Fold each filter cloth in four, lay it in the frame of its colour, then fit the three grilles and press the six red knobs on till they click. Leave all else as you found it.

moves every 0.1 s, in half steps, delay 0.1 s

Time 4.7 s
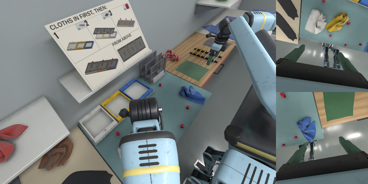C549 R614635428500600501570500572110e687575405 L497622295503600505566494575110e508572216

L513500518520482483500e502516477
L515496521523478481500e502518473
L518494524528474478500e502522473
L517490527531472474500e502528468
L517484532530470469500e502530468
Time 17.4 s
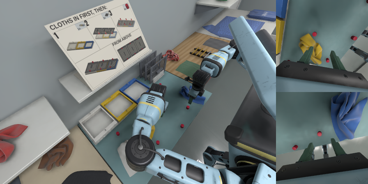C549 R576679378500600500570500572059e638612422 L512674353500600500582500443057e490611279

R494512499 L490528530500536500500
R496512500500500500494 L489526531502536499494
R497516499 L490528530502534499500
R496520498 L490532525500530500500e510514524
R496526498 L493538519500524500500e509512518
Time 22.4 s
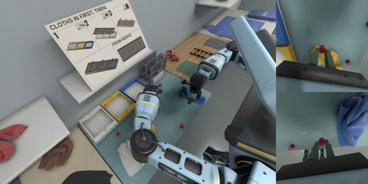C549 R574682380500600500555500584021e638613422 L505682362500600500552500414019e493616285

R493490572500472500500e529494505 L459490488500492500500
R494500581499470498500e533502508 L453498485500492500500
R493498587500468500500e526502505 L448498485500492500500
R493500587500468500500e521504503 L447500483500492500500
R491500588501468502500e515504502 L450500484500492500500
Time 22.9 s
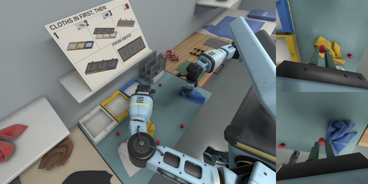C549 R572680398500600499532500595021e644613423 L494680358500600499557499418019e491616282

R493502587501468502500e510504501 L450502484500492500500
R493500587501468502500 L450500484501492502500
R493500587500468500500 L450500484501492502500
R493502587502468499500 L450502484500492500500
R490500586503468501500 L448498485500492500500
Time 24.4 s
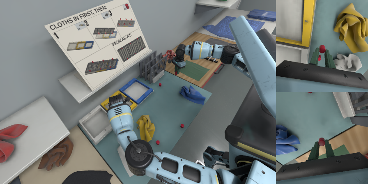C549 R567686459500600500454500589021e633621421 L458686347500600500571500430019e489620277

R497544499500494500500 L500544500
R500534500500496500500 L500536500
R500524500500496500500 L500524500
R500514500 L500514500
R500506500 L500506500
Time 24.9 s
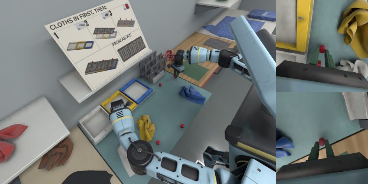C549 R567697459500600500449500586021e631626420 L458697347500600500572500431019e490626278

R500502500
hold
hold
hold
L500502500
hold
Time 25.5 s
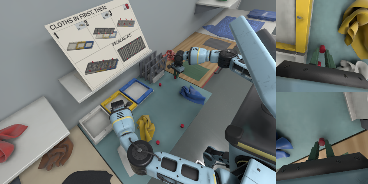C549 R567698459500600500449500586021e631627420 L458698347500600500572500431019e490627278

L500504500
L500504500
L500506500
hold
L501504502
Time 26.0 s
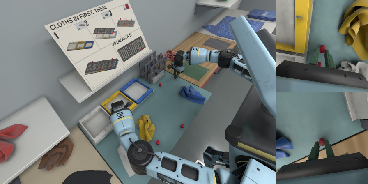C549 R567698459500600500449500586021e631627420 L458699347500600500572500431019e490627278

L501504502
L500506500
L500506500
hold
L500500500
hold
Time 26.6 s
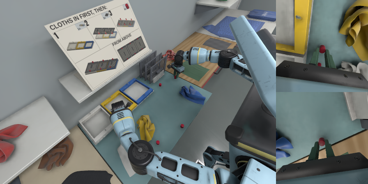C549 R567698459500600500449500586021e631627420 L458699347500600500572500431019e490628279

hold
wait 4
R500502500
R500504500
R500506500
R500506500
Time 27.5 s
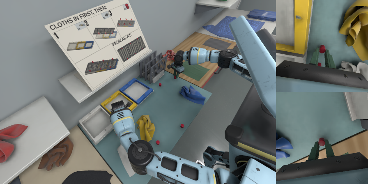C549 R567698459500600500449500586021e631627419 L458699347500600500572500431019e490628279

R500506500
R500504500
R500504500
R500506500
R500500500
hold
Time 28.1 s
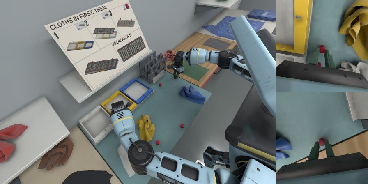C549 R567699459500600500449500586021e631628419 L458699347500600500572500431019e490628279

hold
hold
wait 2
R500500500500500500525 L500500500500500500525
hold
hold
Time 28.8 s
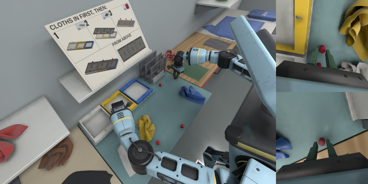C549 R567699459500600500449500586036e631628419 L458699347500600500572500431032e490628279

hold
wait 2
L500498500
R500496500 L500496500
R500486500 L500486500
R500476500 L500476500
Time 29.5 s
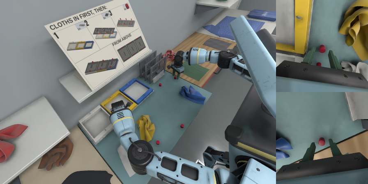C549 R567698459500600500449500586046e631627419 L458699347500600500572500431044e490627279

R500462500 L499460498
R499450498 L501450497
R500444496 L502444496
R498446489500498500500 L505446497
R497456476 L510454494
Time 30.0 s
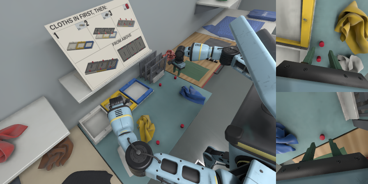C549 R567685458500600500448500586046e634621421 L458685346500600500572500431044e489621276

R497466457500496500500 L519466488
R495480435e525480506 L531480481e491480466
R493490417499496498500e524480504 L540490477
R491498406499494498500 L541496475
R490500405500492500500 L543500475
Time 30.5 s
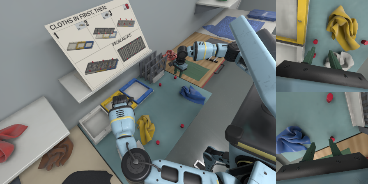C549 R565680442500600500446500584046e639617422 L466679342500600500572500431044e487617269

R491500402498494501500 L543500475500500500500
R492500401497494499500 L545500474
R492500401497494499500 L545500474
R491500402500494500500e483494496 L545500474
R491500402500494500500e478492495 L545502474
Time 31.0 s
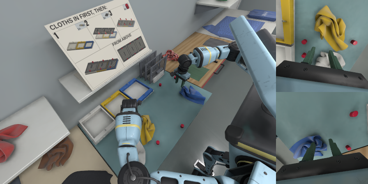C549 R563679416500600500441500581046e640616422 L478679335500600500572500431044e485617259

R491500402497492499500e472494494 L545502474
R491500402497492499500 L545500474
R491498402500494500500 L543498475
R491500402500494500500 L545500477e500492481
R491502402500494500500 L545502474
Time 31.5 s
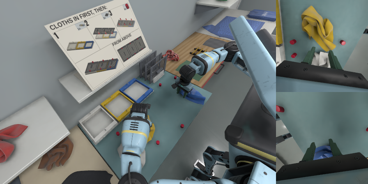C549 R560679388500600500436500577046e632615420 L490679328500600500572500431044e485617252

R492500404500494500500 L545500474
R492500404499494498500 L545502474
R491498402497494499500e439496470 L543500475
R491500402498494501500 L543502475
R491502406500494500500 L542502476
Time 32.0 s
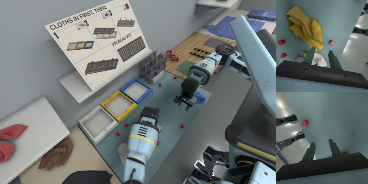C549 R558679362500600500432500573046e617615414 L503680322500600500572500431044e485616247

R491504414500494500500 L540506477
R494514430500494500500 L533516482498500501500
R496526448 L525524487e500504500
R497536469 L515534493e499508498
R499538487 L505538497e499514498
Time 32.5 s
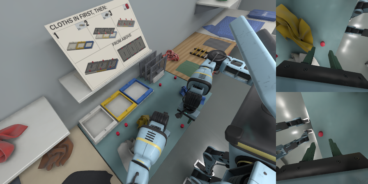C549 R556683342500600500428500570046e602617404 L512683317500600500572500431044e485618245

R501536497 L502536499e499516503
R500524500 L501524502
R500514500500498500500 L500514500
R500508500 L500506500
hold
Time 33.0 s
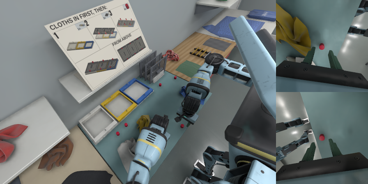C549 R556690341500600500428500569046e601622403 L512691316500600500572500431044e485621245

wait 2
L500502500
R500500500
R500506500 L499506498
R500510500 L498510497
R500516500 L497516495502500499500
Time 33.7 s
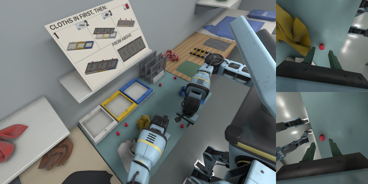C549 R556692341500600500428500569046e601623403 L512692316500600500572500431044e485622245

R500522500498500501500 L497522495
R500526500 L497526495
R502526499 L498526497
R500520500 L499520498
R500514500 L500514500
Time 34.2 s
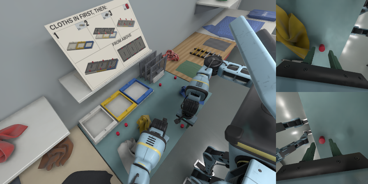C549 R556697341500600499428500569046e601626403 L511697315500600501572500431044e485624244

R500508500
Re500496500 L500502500
hold
hold
hold
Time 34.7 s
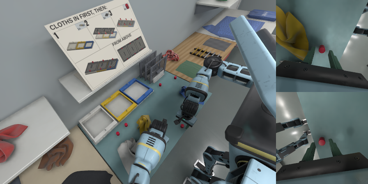C549 R556699341500600499428500569046e601626402 L511699315500600501572500431044e485625244

R500500500500500500467 L500500500500500500467
hold
hold
hold
hold
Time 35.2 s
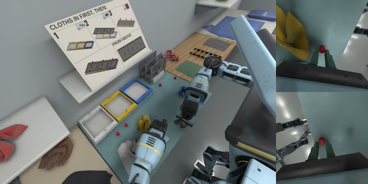C549 R556699341500600499428500569021e601627402 L511699315500600501572500431020e485625244

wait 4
R500496500 L500496500
R500488500 L500486500
R500478500 L500476500
R500464500 L500464500
R500454500 L499452498
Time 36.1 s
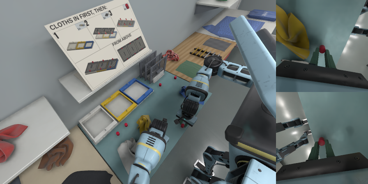C549 R556697341500600499428500569021e601625403 L511696315500600501572500431020e485624244

R501448502502502499500 L498444501
R501448506 L497444499e500470496
R503454517500506500500e511466510 L488450500498500501500
R506462532500512500500 L479460501
R508474554500520500500 L466472502
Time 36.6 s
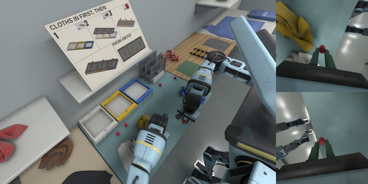C549 R557682344500600500431500572021e604616406 L509681315500600500572500431020e485616242

R511486574500526500500 L453486504
R513494586500530500500 L444496504
R515498592500532500500 L438500503500500500500
R516500594502534499500 L437500504
R516500594502534499500e563496529 L437500504
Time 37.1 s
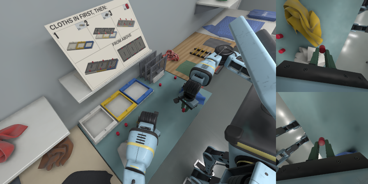C549 R560679363499600500449500586021e617615414 L497679316500600500572500431020e485616239

R515500596500534500500e563494525 L438502503500500500500
R514500595500534500500 L438502503
R514502595500534500500 L438502503
R517502595502534499500 L436502502
R517500595502534499500 L437500504e499494510
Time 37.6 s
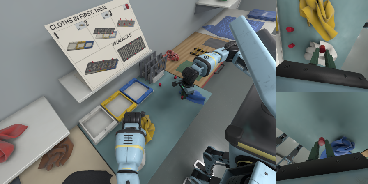C549 R564680389500600500480500598021e634615421 L479679317500600500572500431020e485617240

R514500595500534500500 L437500504
R514500595500534500500 L437500504
R514500595503534501500e534496505 L437502504
R516500594503534501500e521496503 L438502503
R516500594500534500500e518500503 L438502503
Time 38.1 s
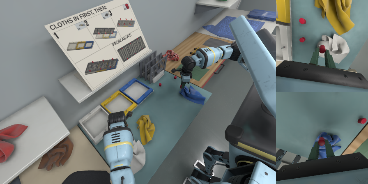C549 R568680416500600500512500599021e645616423 L462679317500600500572500431020e485616244

R516502589500532500500e513504501 L439504505
R515504585501530502500e506502501 L442506505
R516512570503528501500 L447516502
R516520556502524499500 L453524501
R515524543500520500500 L459530502503500501500
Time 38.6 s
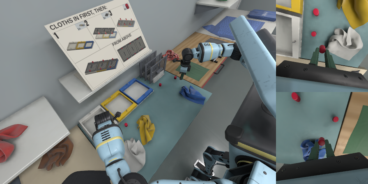C549 R573681439500600500541500591021e648616423 L446681318500600499572500431020e485618252

R515526535500516500500 L462534503
R514526529502514499500 L468534501500500500500
R512526523500512500500 L475530501
R510526515501508502500 L483526499
R505524508501504502500 L491522501
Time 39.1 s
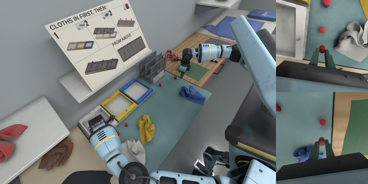C549 R577688448500600500554500584021e649620424 L436690318500600500572500430020e486623260

R501522502500502500500 L496518500
R500522500 L498518501
R500522500 L498518501
R500522500 L500518500
R500520500 L500516500
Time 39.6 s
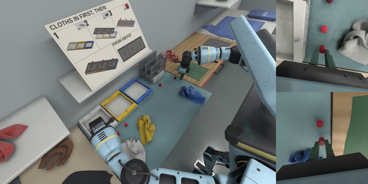C549 R577694449500600500556500583021e648623423 L435695318500600500572500430020e486626262

R500518500 L500514500
R500516500 L500512500
R500510500 L500508500
R500506500 L500504500
hold
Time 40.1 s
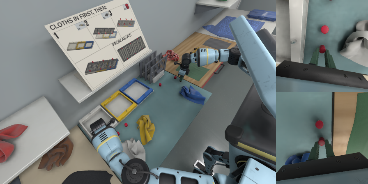C549 R577699449500600500556500583021e648626423 L435699318500600500572500430020e486628263

hold
R500500500500500500525 L500502500500500500525
hold
L500500500
hold
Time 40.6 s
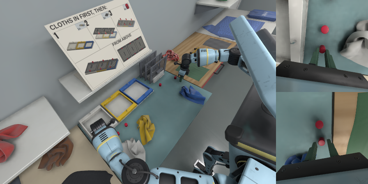C549 R577699449500600500556500583046e648626423 L435699318500600500572500430020e486628263

hold
hold
hold
hold
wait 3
R500496500 L500496500
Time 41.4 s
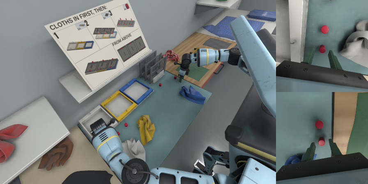C549 R577699449500600500556500583046e648626423 L435699318500600500572500430045e486628263

R499488498 L500490500
R497480499 L500484500
R498468501e501480502 L499476498e497480495
R500460500e499474503 L501468497
R499452498499498498500 L504460500
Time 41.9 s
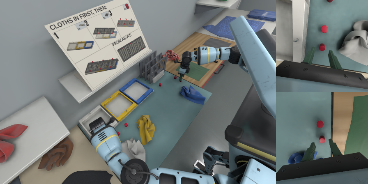C549 R577693449500600500556500583046e648623423 L435695318500600500572500430045e486626262

R501450497499496498500 L511460498
R501454494500492500500 L524460497
R502458492500488500500 L540462496500498500500
R501462487500482500500 L558462495500496500500
R502464485500476500500 L570462494
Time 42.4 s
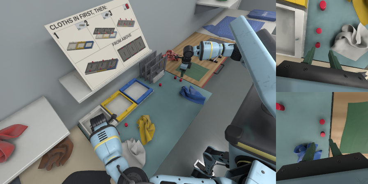C549 R577680447500600500548500588046e650617424 L444683318499600500573501432045e485619252

R504468483500474500500 L575464496499496498500
R504474483499474498500 L575470500499496498500
R502480485499470498500 L575480510499496498500
R502486485498468501500 L574486517499496498500e501486494
R503494486498466501500 L573492523499496498500
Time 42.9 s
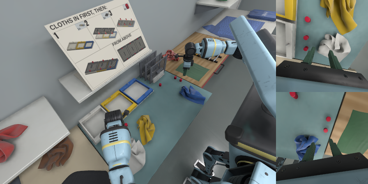C549 R578673443500600500522500597046e653614424 L464676319500600500575500434045e485615245

R506498487500464500500 L572496526500496500500
R506500487500464500500 L571500527500494500500
R503498486500464500497e507492500 L570498529
R503498486500464500497 L570498529499496498500e499494529
R504498488500466500500 L570498529499494498500e500492531
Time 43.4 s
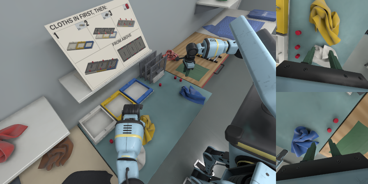C549 R579673439500600500491500600043e654614424 L482675326500600500578500437045e485615248

R504496488500466500500 L570498529500494500500e501492532
R503500486499464498500 L570500529500496500500
R503500486497464499500 L567498529500496500500
R503498486498464501500 L569498528500494500500
R504498488500464500500 L572498528500494500500
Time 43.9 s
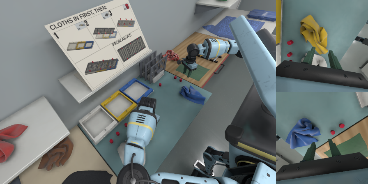C549 R580672436500600500455500590043e656613424 L503674335500600500581500442045e485613260

R504498488500464500500 L570498529500496500497
R503498486500464500500 L570498529500496500500e509494549
R503498486500464500500 L570498529500494500500e511492552
R505498485500464500500 L570498529500494500500e513492551
R506498487498464501500 L569500528500496500500
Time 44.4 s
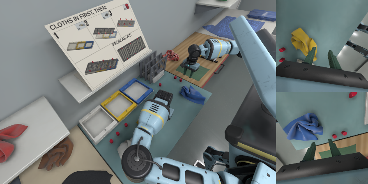C549 R581672432501600500430500571043e657614424 L521674342500600500584500446042e488612271

R504496488498464501500 L568498530502496499500
R503500486500464500500 L570500529500494500500
R503498486500464500500 L570498529500494500500
R504498488500464500497 L570498529500496500500
R504498488500464500497e504494500 L570498529500496500500e530494556
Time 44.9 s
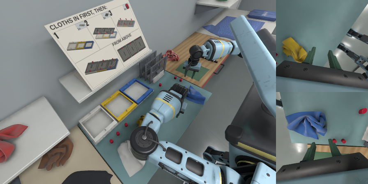C549 R582671429500600500410500543043e659614424 L540673350500600500587500450042e493612286

R503498486500466500500e504492500 L567498529500494500500e535490556
R503498486498468501500 L564498526
R504500488498468501500 L561498526502496499500
R504500491500476500500 L548500520502496499500
R501498494500484500500 L533498515
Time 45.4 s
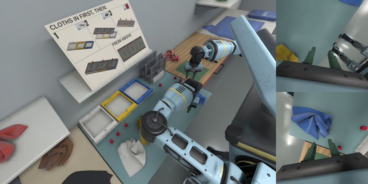C549 R584671425500600500401500512040e661613424 L559673358500600500589500454042e504611303

R500498496500490500500 L519498507
L508500502500500500500
hold
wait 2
B499497500
B499491500
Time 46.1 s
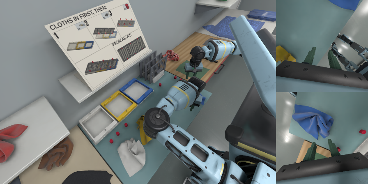C549 R584671425500600500400500507040e661613424 L562673359500600500589500454042e506611305

B498484500
B497478500
B496473501
B495469501
L501500502 B495467500
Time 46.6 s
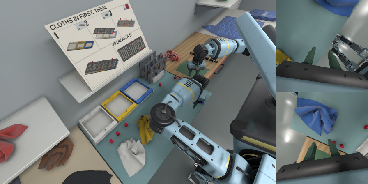C549 R591671430500600500400500507040e668613429 L569673364500600500589500454042e513611311

B495466500
B495466501
B495468501
B495470500
B496474500
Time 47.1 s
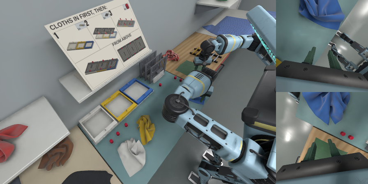C549 R606671442500600500400500507040e683613441 L584673376500600500589500455042e528611322

B497479500
B498485500
B499492500
hold
hold
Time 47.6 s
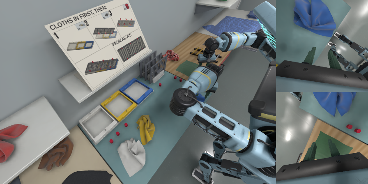C549 R614671448500600500400500507040e691613447 L592673382500600500589500455042e536611328

hold
hold
hold
hold
L501504502
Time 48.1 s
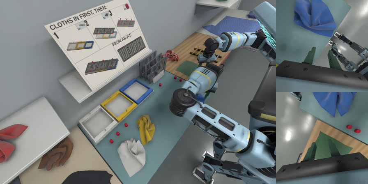C549 R614671448500600500400500507040e691613447 L592673382500600500589500455042e536611328

L506512506
L511520510
L517530515500498500500
L523540521
L524546523
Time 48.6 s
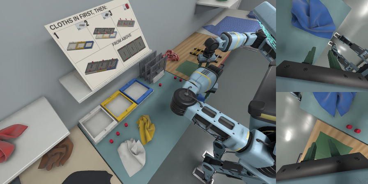C549 R614671448500600500400500507040e691613447 L594677384500600500589500455042e538614331

L524548523
L521546518500498500500
L516542514
L507538507
L502536503e508514505
